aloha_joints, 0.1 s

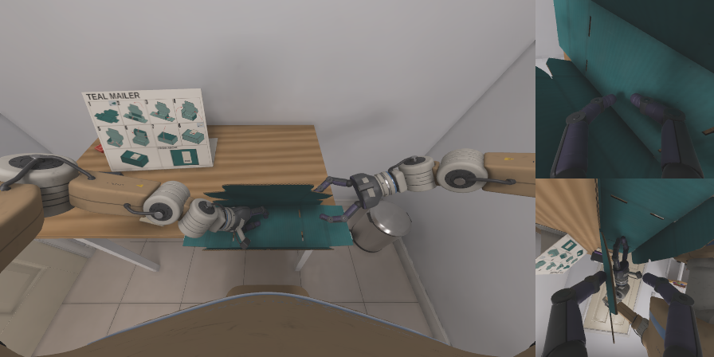R joints 91 56 -124 105 -10 36 -50, 343 -148 1001, -8 88 -46, -95 -20 -23, 52, tips 0 -34 146, 0 34 146. L joints 71 28 -111 113 -21 -36 88, 348 23 885, 33 -56 -76, -39 66 -65, 20, tips 0 16 145, 0 -20 146. Torso joints 572. Base. Head 0 52. Camera 91 -1 1435, 62 0 -79, 0 -100 0
[1.237, 0.489, -1.940, 1.981, -0.365, -0.626, 1.530, 0.16, 0.000, 0.016, 0.145, 0.000, -0.020, 0.146, 1.587, 0.973, -2.173, 1.829, -0.172, 0.634, -0.880, 0.41, 0.000, -0.034, 0.146, 0.000, 0.034, 0.146, 0.572, 0.000, 0.000, 0.000, 0.000, 0.902]

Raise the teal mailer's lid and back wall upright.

[1.224, 0.485, -1.949, 1.962, -0.351, -0.618, 1.509, 0.36, 0.000, 0.043, 0.149, 0.000, -0.020, 0.146, 1.569, 0.980, -2.154, 1.838, -0.212, 0.641, -0.974, 0.40, 0.000, -0.033, 0.146, 0.000, 0.034, 0.146, 0.572, 0.000, 0.000, 0.000, 0.000, 0.901]
